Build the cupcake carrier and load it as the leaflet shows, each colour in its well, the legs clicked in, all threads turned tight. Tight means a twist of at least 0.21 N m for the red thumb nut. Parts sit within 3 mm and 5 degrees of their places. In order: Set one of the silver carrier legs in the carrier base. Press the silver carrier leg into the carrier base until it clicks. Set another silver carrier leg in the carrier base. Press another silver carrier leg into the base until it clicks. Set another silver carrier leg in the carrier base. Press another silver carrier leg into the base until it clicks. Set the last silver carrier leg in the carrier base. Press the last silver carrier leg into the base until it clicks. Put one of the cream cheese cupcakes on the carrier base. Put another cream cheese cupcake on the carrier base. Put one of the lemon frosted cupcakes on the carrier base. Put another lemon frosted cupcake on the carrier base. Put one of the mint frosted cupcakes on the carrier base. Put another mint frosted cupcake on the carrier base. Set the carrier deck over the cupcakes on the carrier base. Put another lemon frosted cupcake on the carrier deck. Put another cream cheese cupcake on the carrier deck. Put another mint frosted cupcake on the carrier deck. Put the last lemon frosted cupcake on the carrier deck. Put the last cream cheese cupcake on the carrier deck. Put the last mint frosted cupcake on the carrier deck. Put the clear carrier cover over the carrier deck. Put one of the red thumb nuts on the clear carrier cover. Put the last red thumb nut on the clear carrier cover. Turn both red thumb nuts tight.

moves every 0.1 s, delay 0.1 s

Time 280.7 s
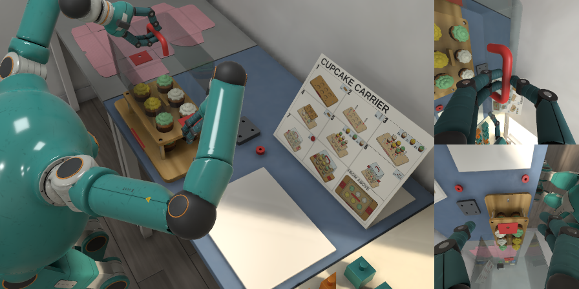C547 R494708453480593532415500448110t500436646i512563647m488563647e487679367 L457673511568560542552420531010t500513645i512486647m488486647e390646556

L500508499499499501500
L500518499498499502500e504503501
L500525499498499502500e505504502
L499528500e506506503
L499529499e508507503
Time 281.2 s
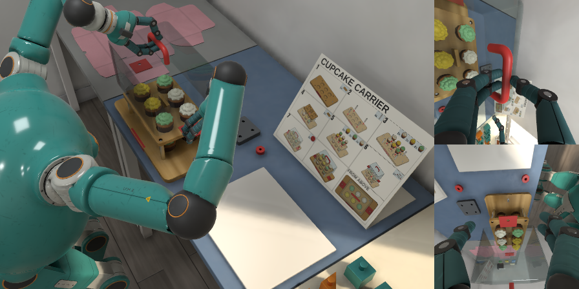C547 R494708453480593532415500448110t500436646i512563647m488563647e487678367 L457683511566563541553422533010t500513645i512486647m488486647e393648557

L500530499e509508502
L500530499e510508502
L499530500500500501500e510508502
L499528500e510507501
L499525499e510507500
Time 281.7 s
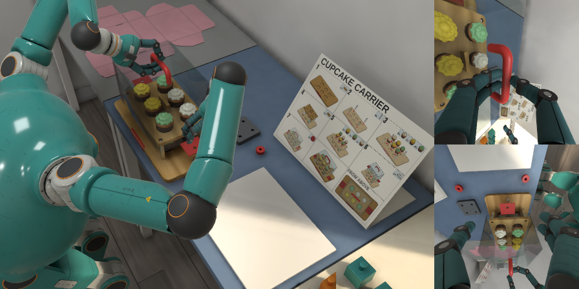C547 R494708453480593532415500448110t500436646i512563647m488563647e487679367 L458700511566563541553422533010t500513645i512486647m488486647e398652558

L499514499
hold
hold
hold
L499500500
